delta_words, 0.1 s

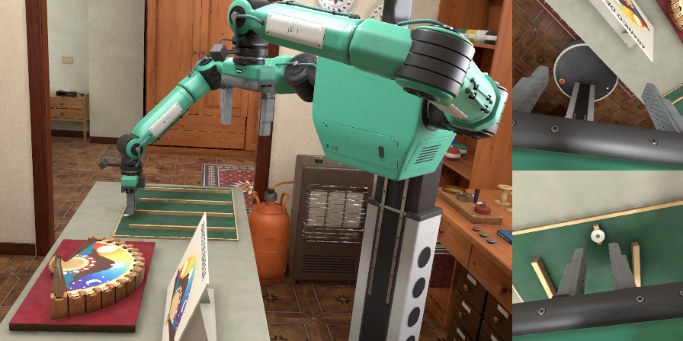R -362 631 1663, 1 100 1, -8 -1 100, 27. L -8 212 1083, 0 100 0, -67 0 75, 110. Base. Camera 672, 2 27 96, 100 -7 0

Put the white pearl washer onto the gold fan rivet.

R left 3 away 1 L right 0 B500500500
